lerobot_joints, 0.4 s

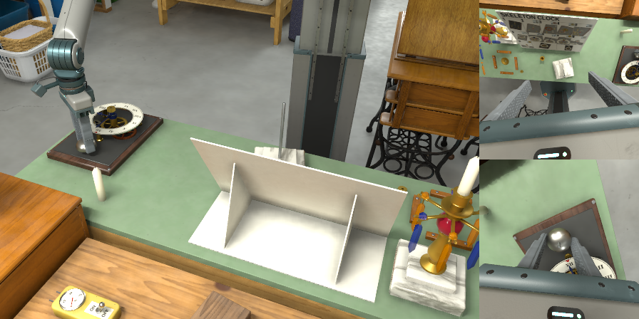R joints 21 71 -50 80 75 -60 50, 441 -648 53, 0 0 -100, -71 -71 0, 55. L joints 101 3 -78 94 -78 102 -87, 513 -98 534, 0 0 -100, 0 -100 0, 128. Torso joints 895. Base. Camera 1381 -69 788, -78 -12 -61, -17 99 1
{"right_j1.pos": 20.6, "right_j2.pos": 71.4, "right_j3.pos": -49.5, "right_j4.pos": 79.8, "right_j5.pos": 75.5, "right_j6.pos": -60.3, "right_j7.pos": 49.9, "right_grip.pos": 43, "left_j1.pos": 100.8, "left_j2.pos": 3.5, "left_j3.pos": -77.5, "left_j4.pos": 93.6, "left_j5.pos": -78.3, "left_j6.pos": 102.2, "left_j7.pos": -87.4, "left_grip.pos": 100, "t1.pos": 894.9, "forward.pos": 0.0, "left.pos": 0.0, "turn_left.pos": 0.0}

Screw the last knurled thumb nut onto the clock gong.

{"right_j1.pos": 20.7, "right_j2.pos": 71.3, "right_j3.pos": -49.5, "right_j4.pos": 79.8, "right_j5.pos": 75.6, "right_j6.pos": -60.4, "right_j7.pos": 49.9, "right_grip.pos": 53, "left_j1.pos": 100.8, "left_j2.pos": 3.5, "left_j3.pos": -77.5, "left_j4.pos": 93.6, "left_j5.pos": -78.3, "left_j6.pos": 102.2, "left_j7.pos": -87.4, "left_grip.pos": 100, "t1.pos": 894.9, "forward.pos": -0.1, "left.pos": 0.0, "turn_left.pos": 0.0}
